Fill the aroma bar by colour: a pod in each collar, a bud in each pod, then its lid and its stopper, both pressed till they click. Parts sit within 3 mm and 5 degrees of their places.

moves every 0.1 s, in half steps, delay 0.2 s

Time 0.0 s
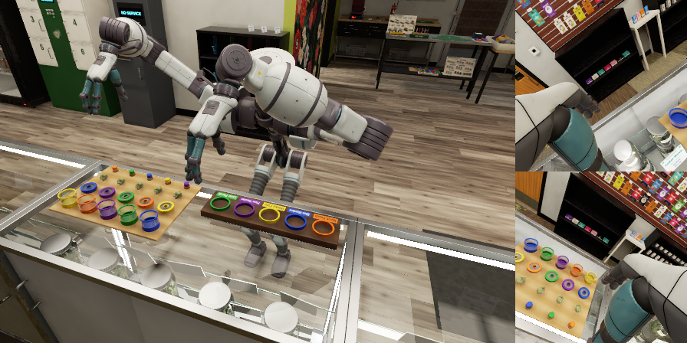C533 R368600516500600499461499408119t521486652i530630654m506630655e367583650 L470605424501600500539500592119t521514652i530370654m506370654e582602458

hold
B499502502
B498506508
B496512516
B494518525
B491524532
B489529539
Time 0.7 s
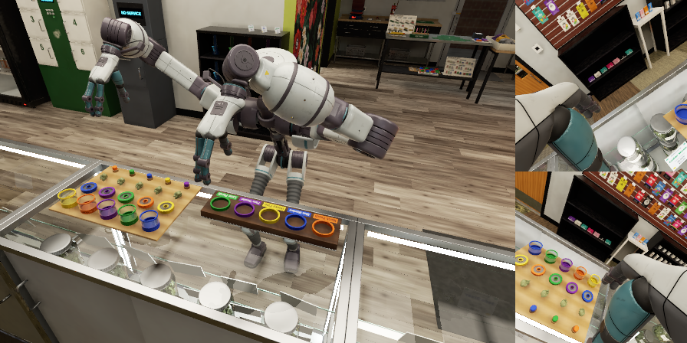C533 R373601512500600499463499407119t521486652i530630654m506630655e369583646 L478605423501600500537500593119t522514652i530370654m506370654e587602459

B488533544
B487535547
B486537549
B485538551
B486537551
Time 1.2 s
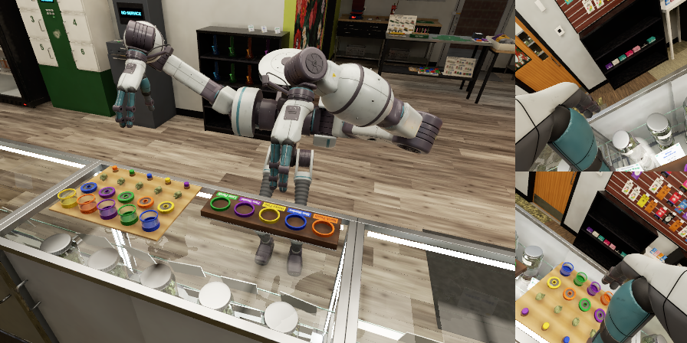C533 R406600491500600499477499403119t521486652i530630654m506630655e381583625 L523605418501600500523500597119t521514652i530370654m506370654e624602469

B486535549
B487533544
B489530540
B491525534
B493520527
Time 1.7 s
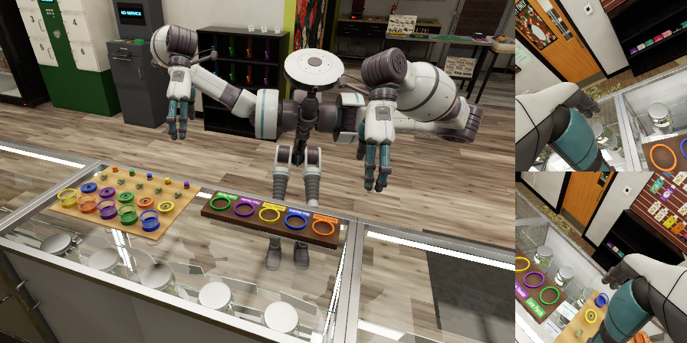C533 R448600473500600499494499400119t521486652i530630654m506630655e401582600 L576605421500600500506500600119t521514652i530370654m506370654e667602489

B495514518
B498508510
hold
hold
hold
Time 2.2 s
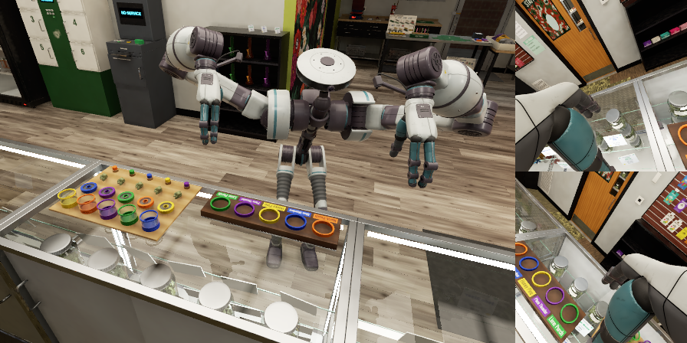C533 R467600468500600499501499400119t521486652i530630654m506630655e413582590 L598604425500600500499500600119t521514652i530370654m506370654e687602501

hold
hold
hold
hold
hold
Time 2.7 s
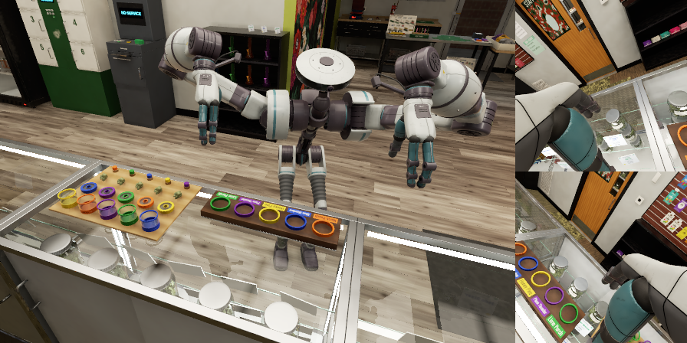C533 R466600468500600499501499400119t521486652i530630654m506630655e412583590 L597605425501600500499500600119t521514652i530370654m506370654e686602501

R490498497t500501501i500499501m500498500 L508500493
R479496496t500505501i500495501m500495500 L520500487
R462504495t500508501i500492501m500492500 L535500479
R445518490t500511501i500491500m500490500 L542500474
R424532487500504500500t500512501i500495499m500489500 L550500467
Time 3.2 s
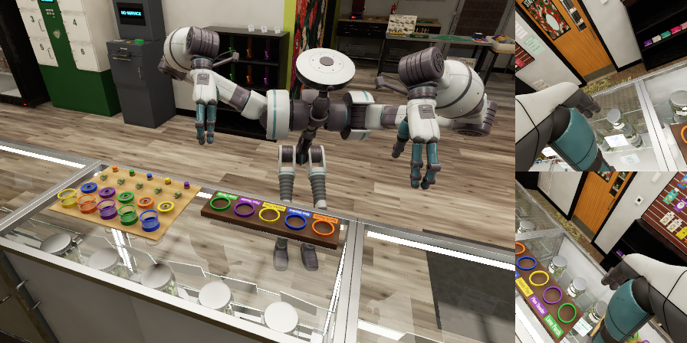C533 R464600467500600499501499400117t521489652i530624655m506627654e412583590 L600604423501600500499500600119t522514652i530370654m506370654e687602501

R410542484500508500500i500497498m500489500 L553502461
R399548483500510500500i500496499m500495500 L552502463e517504511
R395552481502510501500t500501498i500497499m500495500 L546502471
R393552482501512503500t500500499i500496500 L534498481
R393552482501514503500t500502500i500497500 L523500485
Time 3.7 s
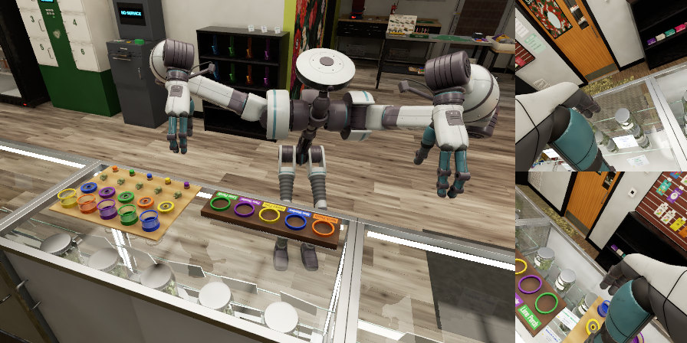C533 R443609463501600499496499400091t521502654i530614655m506613654e406596590 L613605415500600501499499600119t521514652i530370654m506370654e691605503

R394552481499514502500t500502500i500497500 L512500490
R394552481499512502500t500512501i500492501m500496500
R393552482501512503500t500501500i500499500m500499500
R393552482502512501500t500505500i500496500m500498500
R393550482502512501500t500496499i500504499m500502500
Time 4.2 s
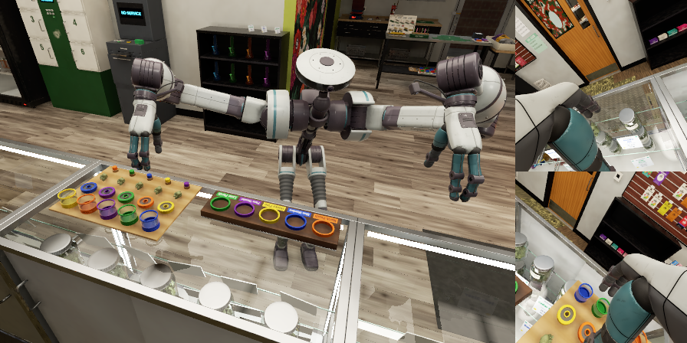C533 R416622459501600499485499401079t521509654i530607655m506609654e401612589 L617605412500600500499500600119t521514652i530370654m506370654e693605504

R393552482499512502500 L502500501
R391550481498514504500
R391552481499514502500i500501500
R391550481501512503500
R395548481501512503500
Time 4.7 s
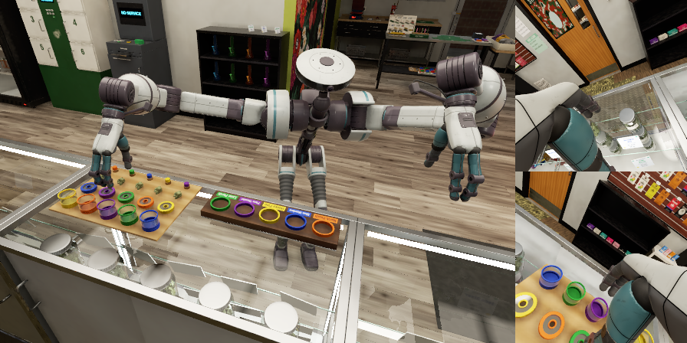C533 R388635454501600500474500403084t521506653i530610654m506610654e399621586 L617604412500600500499500600119t521514652i530370654m506370654e693605504

R408542483
R424536487499504502500
R442526491
R459518493
R478508496
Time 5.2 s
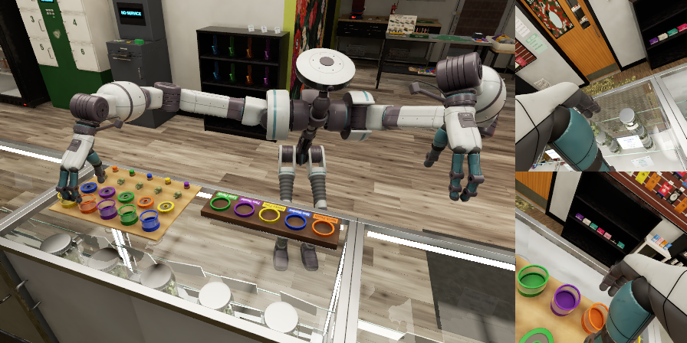C533 R365646450501600501468501405084t521506653i530610654m506610654e400617582 L617604412500600500499500600119t521514652i530370654m506370654e693605504

R492502498
hold
hold
hold
R504510497t500504500i500496500m500497500
R506520496t500506500i500494500m500495500
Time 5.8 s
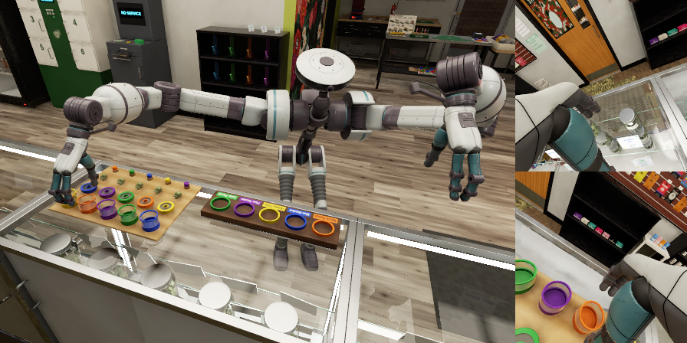C533 R361648449500600500468500405084t521506653i530610654m506610654e401616580 L617604412500600500499500600119t521514652i530370654m506370654e693605504

R507532499i500494500m500495500
R504534500t500505500i500494500m500495500
R502532501t500504500i500494500m500495500
R501524498t500504500i500495500m500495500
R500518500t500504500i500495500m500495500
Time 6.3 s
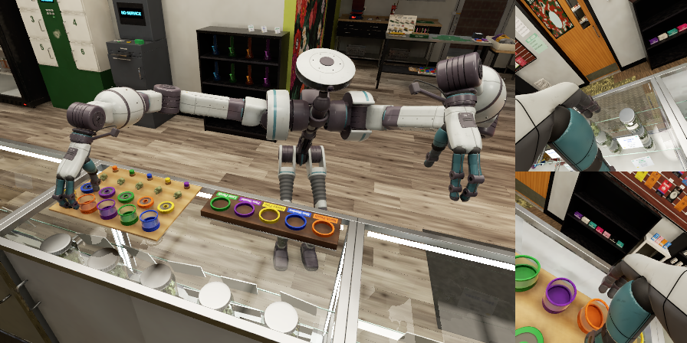C533 R362652449500600500468500405073t521511653i530604654m506606654e400620581 L617604412500600500499500600119t521514652i530370654m506370654e693605504

R500512500t500504500i500495500m500495500
Rt500504500i500495500m500495500
Rt500504500i500495500m500495500
Rt500504500i500495500m500495500
Rt500504500i500495500m500495500
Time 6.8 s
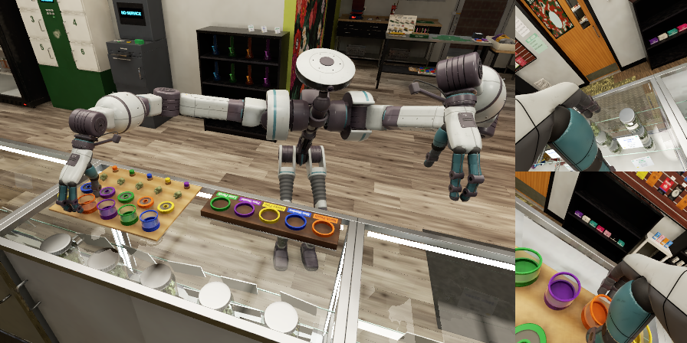C533 R362657449500600500468500405058t522518653i530595654m506597655e399623581 L617604412500600500499500600119t521514652i530370654m506370654e693605504

Rt500504500i500496500m500495500
Rt500499500i500501500m500495500
Rm500495500
Rt500504500i500498500m500499500
R500494500t501513499i500492499m500498499
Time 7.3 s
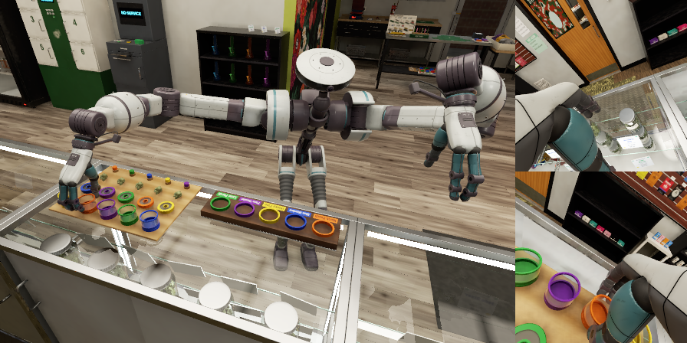C533 R362657449500600500468500405050t521521653i530591655m506590655e399623581 L617604412500600500499500600119t521514652i530370654m506370654e693605504

R500484500t501520497i500488498m500497498
R504468500t501520497i500488498m500494498
R512454499t501520496i500486497m500492498
R531444495
R553444493
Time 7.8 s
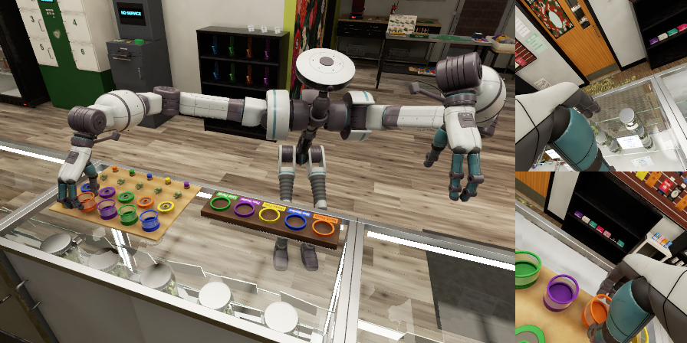C533 R362654449500600500468500405046t521523653i530590655m506590654e400621581 L617604412501600500499500600119t521514652i530370654m506370654e693605504

R584460488
R606482485e504478509
R617494485e504482506
R617498485e505476503
R619500485
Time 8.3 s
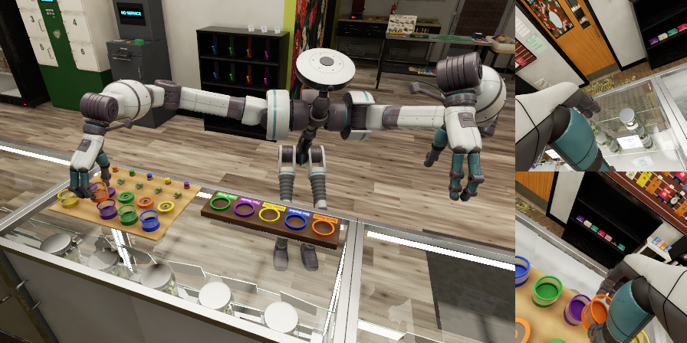C533 R378644447500600500468500405046t521523653i530589654m506589654e401614582 L617604412501600500499500600119t521514652i530370654m506370654e693605504

R620500484
R620500484
R617500485
R617498485
R617498485
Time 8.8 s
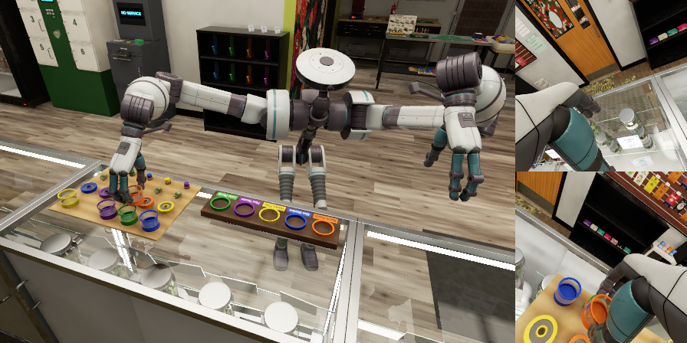C533 R409644443500600500468500405046t521523653i530589654m506589654e403605581 L617604412501600500499500600119t521514652i530370654m506370654e693605504

R617498485
R617500485
R618500483
R618500483
R618498483
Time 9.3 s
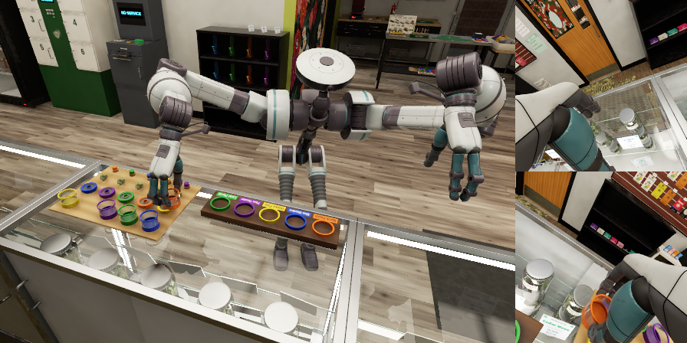C533 R439644439500600500468500405046t521523653i530589654m506589654e410591574 L617604412501600500499500600119t521514652i530370654m506370654e693605504

R617498485498502499500
R617500485
R617500485
R617498485
R617498485
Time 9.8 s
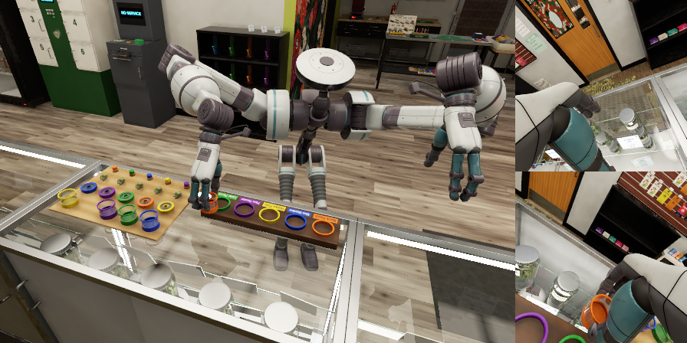C533 R469644435500600500467500405046t521523653i530589654m506589654e422575562 L617604412501600500499500600119t521514652i530370654m506370654e693605504

R617500485e560466438
R618500483e540498428
R616500482e525526419
R614500481e530526417
R614500483500500500500e537526416
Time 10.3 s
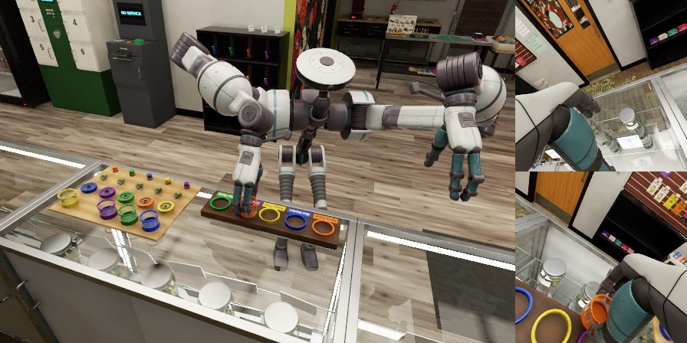C533 R499644432500600500468500405046t521523653i530589654m506589654e437565547 L617604413501600500499500600119t521514652i530370654m506370654e693605504

R617500485e539532412
R617500485e540540410
R611500484e546536416
R597502485e544536426
R580500488e537538436
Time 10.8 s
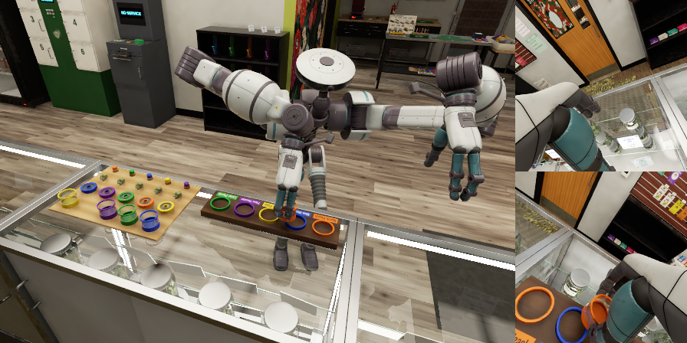C533 R529644428500600500467500405046t521523653i530589654m506589654e447572525 L617604412501600500499500600119t521514652i530370654m506370654e693605504

R560500492e531524455
R543500495e527508473
R524500496t503519496i499487497
hold
hold
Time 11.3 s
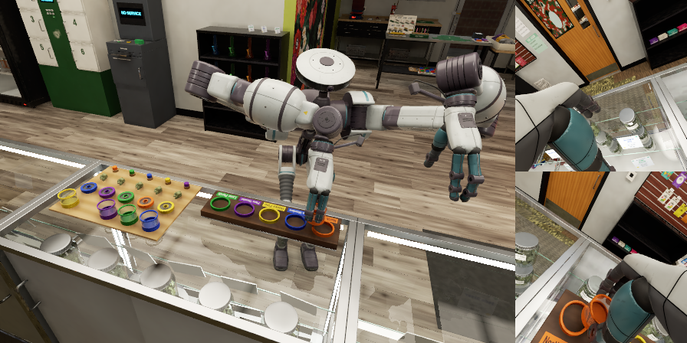C533 R548644425500600500467500405046t521523653i530589654m506589654e457579511 L617605412501600500499500600119t521514652i530370654m506370654e693605504

hold
hold
R513510497e504518484
R525522495e508534470
R525530495e511534470
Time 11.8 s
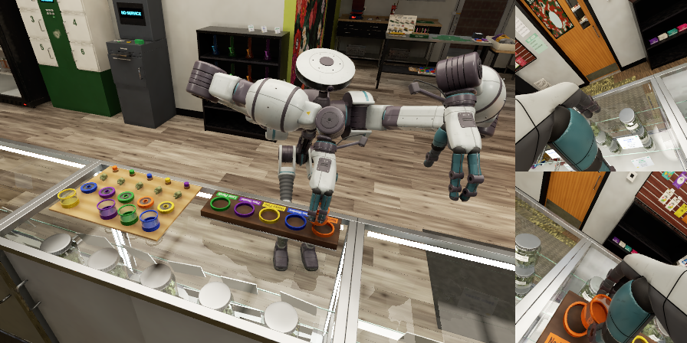C533 R549644425500600500468500405046t522523653i530589654m506589654e457579510 L617604412500600500499500600119t521514652i530370654m506370654e693605504

R516524495
R507518499t501520497
R504514502
R501514503
R500514500
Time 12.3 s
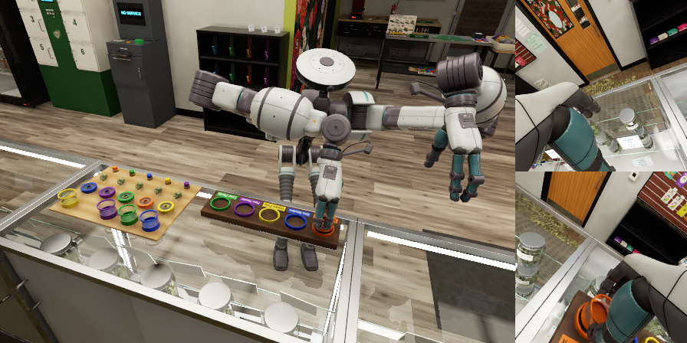C533 R553650424500600500468500405046t522523653i530589654m506589654e459584505 L617605412500600500499500600119t521514652i530370654m506370654e693605504

R498514499
R500512500
R500508500
hold
hold
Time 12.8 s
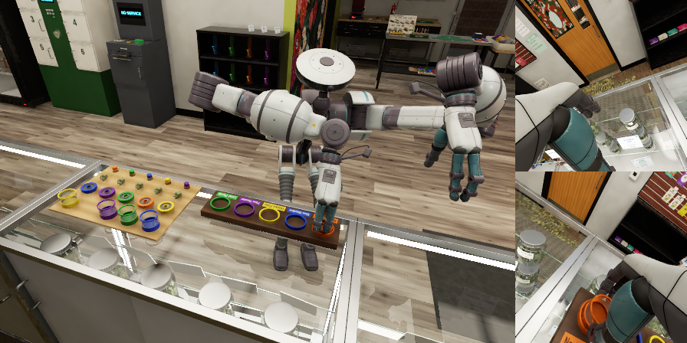C533 R553653424500600500468500405046t522523653i530589654m506589654e459585504 L617605412500600500499500600119t521514652i530370654m506370654e693605504

hold
R500500500t500515498i500490499m501495499
R500498500t500505500i500497500m500498500
Rt500499500i500501500m500501500
hold
Rt501500500
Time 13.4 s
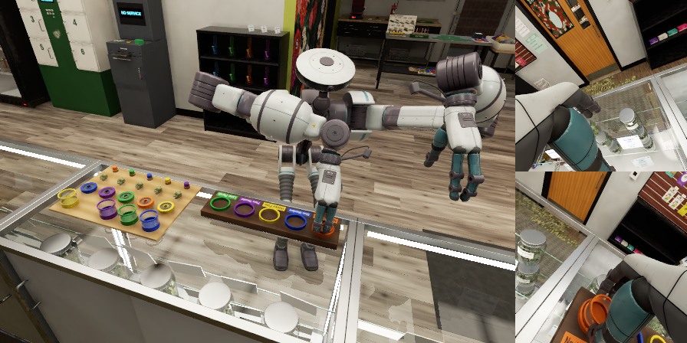C533 R553653424500600500468500405047t521522653i530589655m506589655e459585504 L617604412500600500499500600119t522514652i530370654m506370654e693605504

R500498500t501500500i500501500m500501500
R500488500t500498500i500503500m500503500
R497474501t500494500i500508500m500510500
R483462503t500491500i500511500m500511500
R463456502t500490500i500511500m500512500
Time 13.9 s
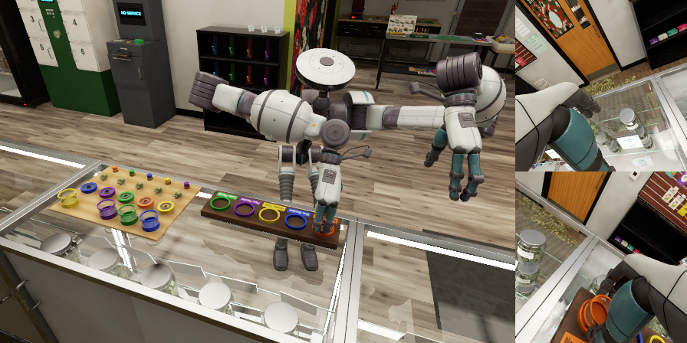C533 R553652424500600500468500405051t522520653i530592655m506591655e460585504 L617605412500600500499500600119t521514652i530370654m506370654e693605504

R431466504t500490500i500511500m500511500e449504535
R406482505i500508500m500509500e427518544
R387498507e416528552
R383500507e416532557
R380504507i500501500
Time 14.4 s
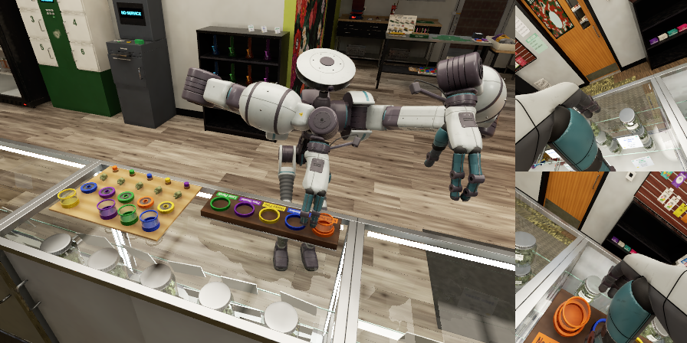C533 R541644425500600500468500405081t522507654i530608655m506608655e450585511 L617604412500600500499500600119t521514652i530370654m506370654e693605504

R380504507
R380504507
R380504507e430542564
R381504506e437546560
R381506506e441548560
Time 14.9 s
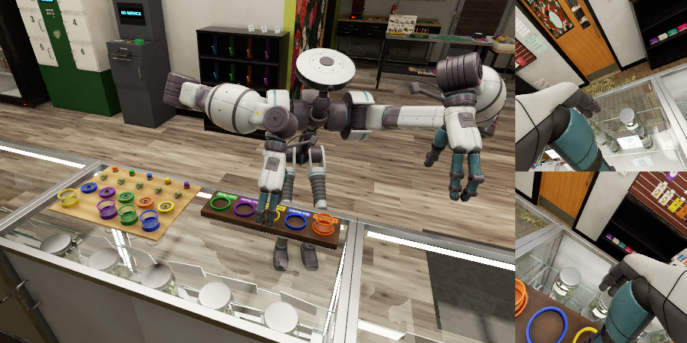C533 R511645426500600500468500405084t522505653i530610655m505610655e430593527 L617604412500600500499500600119t521514652i530370654m506370654e693605504

R383504507
R382504508
R380504507
R381506506
R381506506e465544552
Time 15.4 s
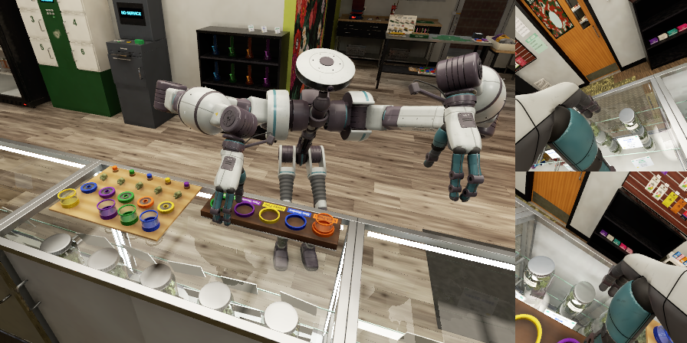C533 R484646427500600500468500405084t522505653i530610655m505610655e415604542 L617605412500600500499500600119t521514652i530370654m506370654e693605504

R381506506e470544547
R380504507e472544547
R381504506500500500500
R383504507
R386504506
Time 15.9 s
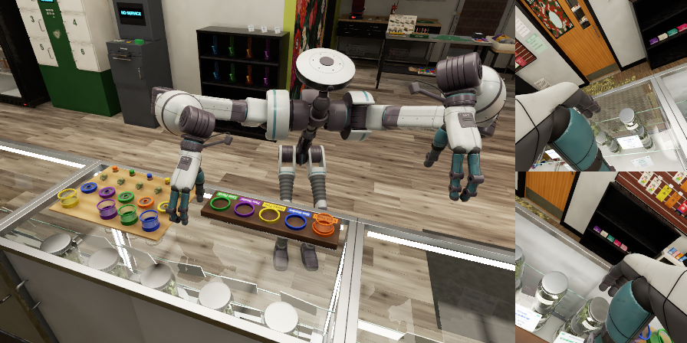C533 R450647429500600500468500405084t522505653i530610655m505610655e407615556 L617605412500600500499500600119t521514652i530370654m506370654e693605504

R399504506
R415504505
R438502503
R456500503
R477500502
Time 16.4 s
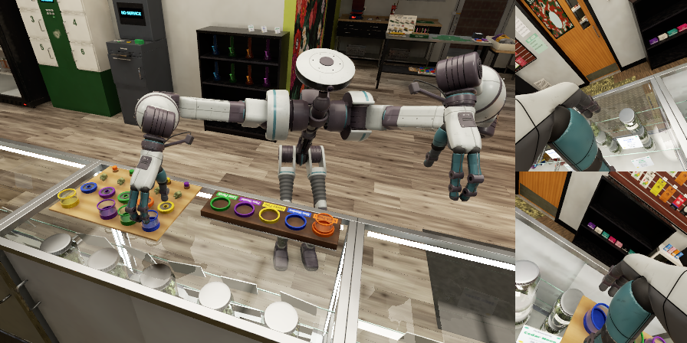C533 R423648430501600500468500405084t522505653i530610655m505610655e403621564 L617604412500600500499500600119t521514652i530370654m506370654e693605504

hold
hold
hold
hold
R505508498t500501500i500499500m500498500
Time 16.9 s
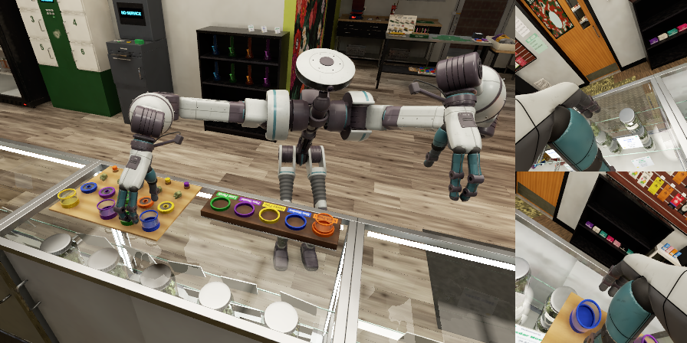C533 R417648430500600500468500405084t522505653i530610655m505610655e402622565 L617604412500600500499500600119t521514652i530370654m506370654e693605504

R513518497t500504500i500495500m500495500
R513530495
R511536496t500504500i500495500m500495500
R506534496t499504500i500495500m500495500
R503528499i500495500m500495500
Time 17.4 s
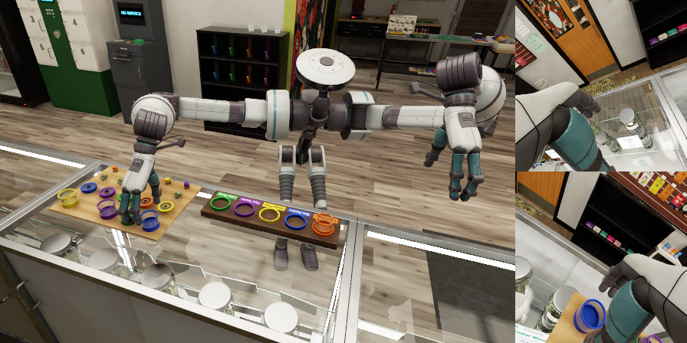C533 R419651430500600500468500405078t522508653i530606655m506606655e402622565 L617604412500600500499500600119t521514652i530370654m506370654e693605504

R500518500t500504500i500495500m500495500
R500512500t500504500i500495500m500495500
Rt500504500i500495500m500495500
Rt500504500i500495500m500494500
Rt500504500i500495500m500494500
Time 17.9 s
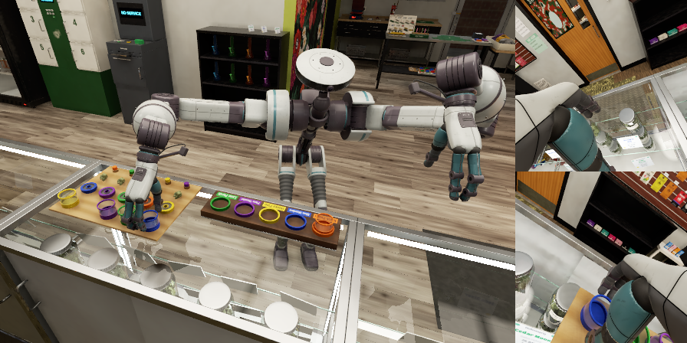C533 R420657429500600500468500405066t521513653i530599655m506599655e402624565 L617604412500600500499500600119t521514652i530370654m506370654e693605504

Rt500504500i500495500m500494500
Rt500504500i500495500m500494500
Rt500505500i500495500m500494500
Rt500505500i500495500m500494500
Rt500501500i500499500m500499500
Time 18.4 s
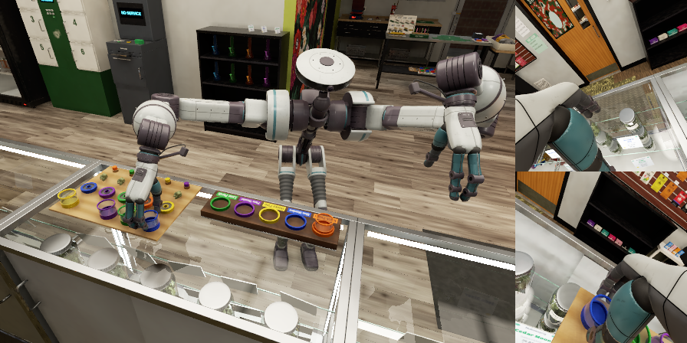C533 R420658429500600500468500405052t521519653i530591655m506590655e402624565 L617604412500600500499500600119t521514652i530370654m506370654e693605504

R500494500t500508499i500496499m500498499
R502488501t501515498i500492498m500496498
R511476501t501521496i500488497m500493497
R526468502e504494488
R551468501t502520496i499487497m501492498
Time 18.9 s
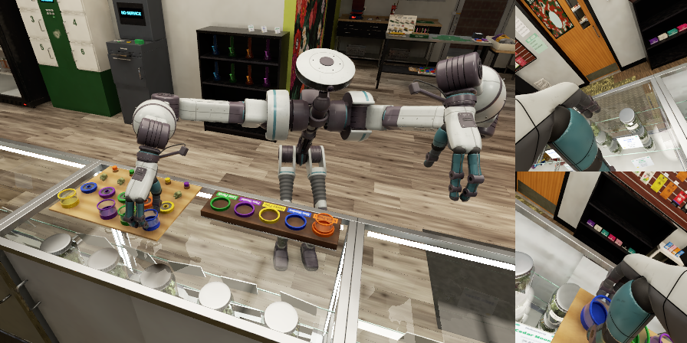C533 R420657429500600500468500405047t521521653i530589655m506588655e402623565 L617604412500600500499500600119t522514652i530370654m506370654e693605504

R572478500
R591486501t502520497
R602490502
R608492502
R608490502e516470468
